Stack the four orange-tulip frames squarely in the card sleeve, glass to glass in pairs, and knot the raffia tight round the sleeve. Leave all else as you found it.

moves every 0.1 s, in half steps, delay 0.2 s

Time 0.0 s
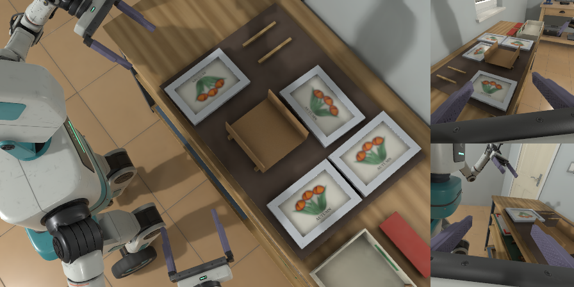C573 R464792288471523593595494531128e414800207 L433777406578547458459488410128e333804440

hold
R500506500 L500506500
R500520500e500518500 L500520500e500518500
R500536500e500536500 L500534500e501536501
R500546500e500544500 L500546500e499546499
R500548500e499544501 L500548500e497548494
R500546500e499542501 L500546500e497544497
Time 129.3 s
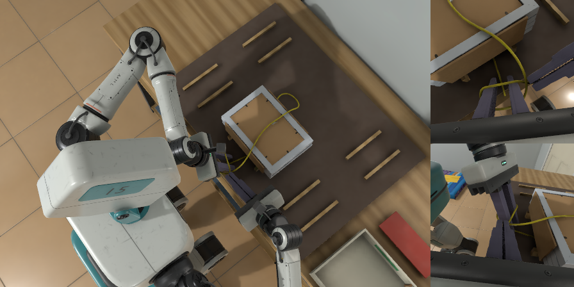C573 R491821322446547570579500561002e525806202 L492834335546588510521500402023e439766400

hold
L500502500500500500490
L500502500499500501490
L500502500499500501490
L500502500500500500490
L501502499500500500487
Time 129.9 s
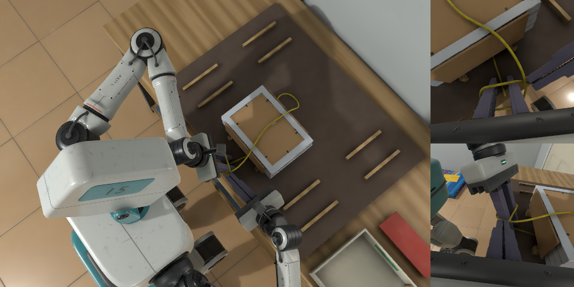C573 R491823323447547570580500561002e525807202 L492835335546588510521500402020e439767400

hold
hold
hold
hold
R503488500 L502486504
R506476500 L503468506
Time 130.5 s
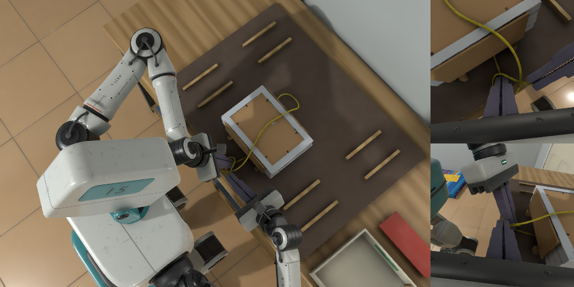C573 R491823323447547570580500561002e525807202 L492835335546588510522500402002e439767400

R507462501 L503448508
R509452502 L503436511e481460507
R510452504 L506430514500502497500e474456508
R513456504 L506428514500506497500
R516466503500500500500 L509428517500514494500
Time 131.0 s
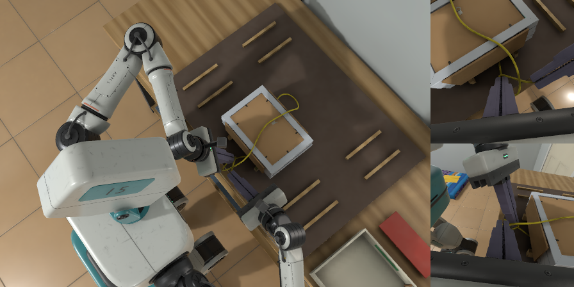C573 R493815323447547570580500561002e527805203 L493825337546588510522500402002e436761401

R516476503499500499500 L512430516500520492500
R517482505 L512430516501522490500
R517484505499500499500 L512430516501524487500
R520484505499500499500 L514430518501524487500
R519486506497500497500 L512432516499524489500
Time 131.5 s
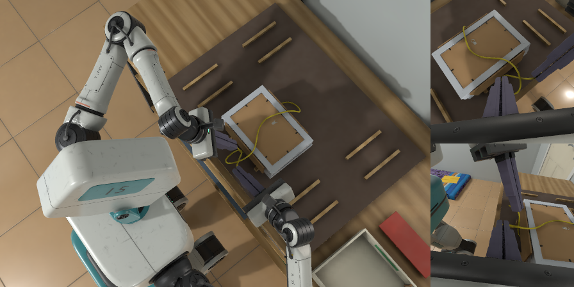C573 R497806324447548570579500561002e530803207 L495805342552585503507499400002e425754406

R516488503 L511444512500520492500
R511492502 L508462510501514493500
R507496501 L503480506
hold
L500500500500500500500
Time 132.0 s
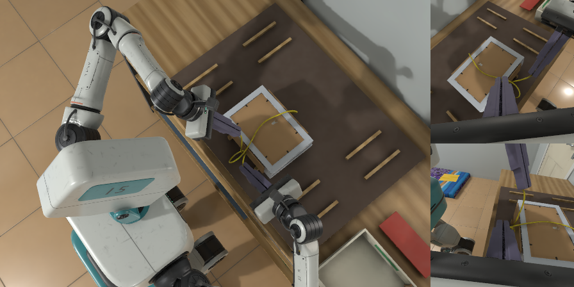C573 R501803325448550569580500561002e532802211 L498788346559580492487500401002e416754410

hold
hold
hold
hold
R507484498 L504490504499504499500
R517464493 L512478511500508497500
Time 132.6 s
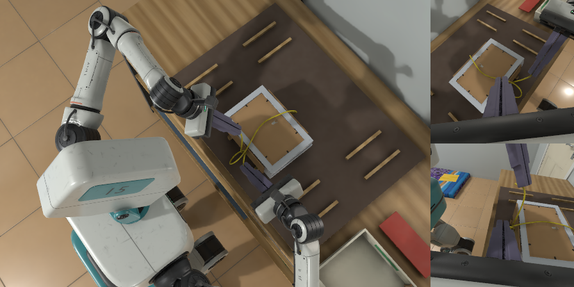C573 R502802325448550569580499561002e532802211 L498788346560580492487500401002e415754410

R526444492 L518468516498510496500
R535430488 L522460520498512493500
R536424487499500501500 L524454524498514493500
R538424488 L525454526498516490500e486502504
R547430486 L527458533498516490500
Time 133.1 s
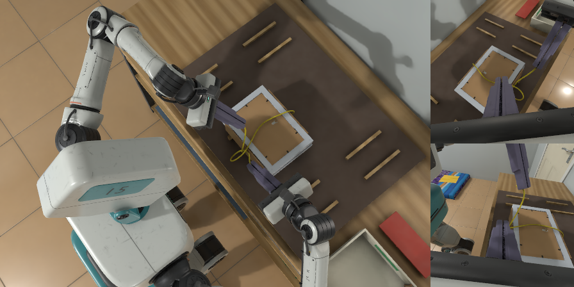C573 R507791323448550569580499561002e535798213 L502781349561578487479500402002e413755410

R559438486500502500500 L528464547498518490500
R574448483 L533472565495522490500
R584458481500504500500 L535478577495526488500
R584474473 L531492579495524488500
R575492465 L519508574497522489500
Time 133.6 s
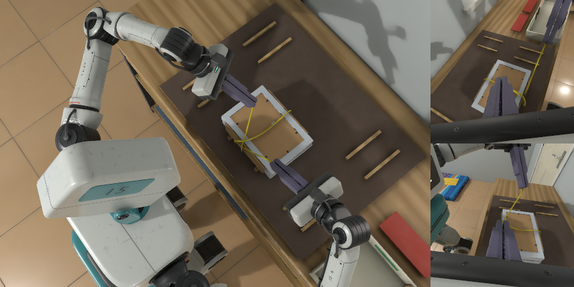C573 R523772319448550569580500560002e539790220 L510770361564572473462499407002e410759412

R555522450498498496500 L502536561498518493500
R539552436497496497500 L484562550498514496500
R530566428497494497500 L477574544498512496500
R522568428497492497500 L478576542500512497500
R498564436496492499500 L489570536500510500500
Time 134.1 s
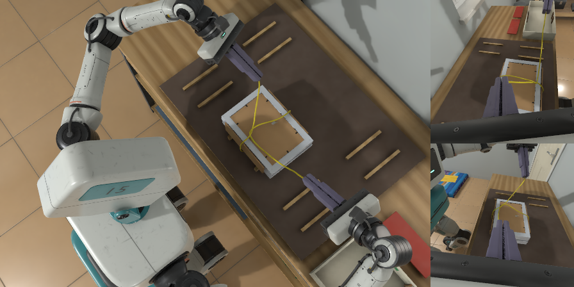C573 R540774307448551569580500560002e538789216 L512777380563566458445499417002e406771415

R469558445496490499500 L500562527500508500500
R441554452499488499500 L512554516500506500500
R423550457500488500500e443466411 L521550513
R416548459500488500500e437436411 L525548511501502501500
R414546461500488500500e435394423 L525544511501504499500
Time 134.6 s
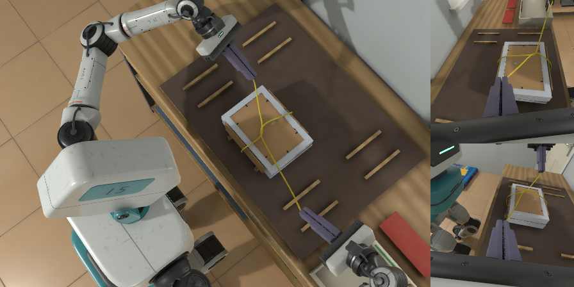C573 R536792290444553563575500566002e529791198 L511795388560564452437500422002e401781415

R413542471499488501500 L527540508500504500500
R414536479499488501500 L530532506500502500500
R416528492500488500500 L534522498499502499500
R415522504499488499500 L538514494500502497500
R416518510499488499500 L539512492500502497500
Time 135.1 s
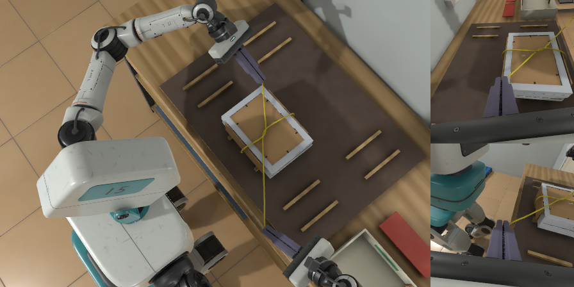C573 R512804281437553556567500574002e513764181 L518806391558564450435500424002e408785414

R420518508499488499500 L538510491497502497500
R435514506500490500500 L531508493497502497500
R454508507500494500500 L522504496
R476504503500496500500 L511502499501500499500
hold
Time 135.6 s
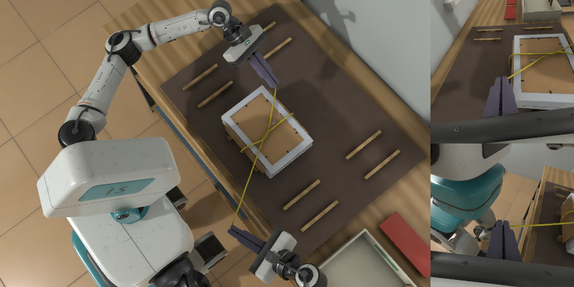C573 R491809282432554549558500581002e511761180 L528810389558562447433499426002e417787411

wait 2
R500500500
hold
R498500496 L501500501
R497500492 L502500504
R495500490 L502498504
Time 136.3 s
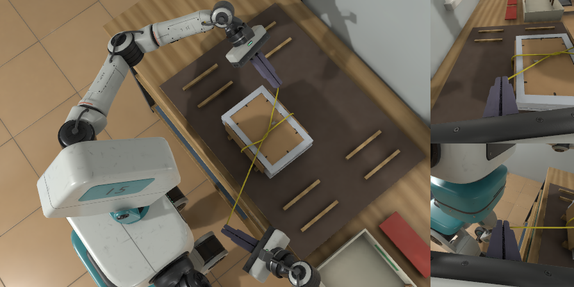C573 R487810283431554548557500582002e511761180 L529810388558562447433500426002e418787411

R495500490 L502498504
R497500489 L502500504
R495500488 L502500504
R495500488 L502500504
R494500489 L502500504500500500500
